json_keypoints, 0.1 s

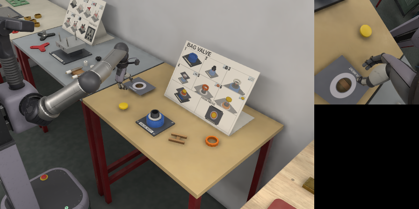R 534 -184 902, 57 1 -82, -82 -1 -57, 30, tips 13 18 105, 20 60 105, 5 61 105, -8 34 55. Base. Camera -240 -1303 1766, 53 61 -59, 75 -66 -1
{"arm": {"points": [464.8, -185.2, 1000.4, 554.0, -184.1, 916.4, 513.2, -184.5, 887.8], "thumb": [12.6, 17.9, 104.6], "index": [19.8, 60.0, 105.4], "middle": [5.1, 60.8, 105.1], "ring": [-8.1, 33.8, 55.2]}, "base": [0.0, 0.0, 0.000]}

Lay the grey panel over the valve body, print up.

{"arm": {"points": [476.2, -183.3, 976.1, 566.0, -183.2, 892.7, 525.2, -183.3, 863.8], "thumb": [12.6, 18.6, 104.6], "index": [19.9, 60.3, 105.4], "middle": [5.1, 60.7, 105.1], "ring": [-8.1, 34.2, 55.1]}, "base": [0.2, 0.0, 0.000]}
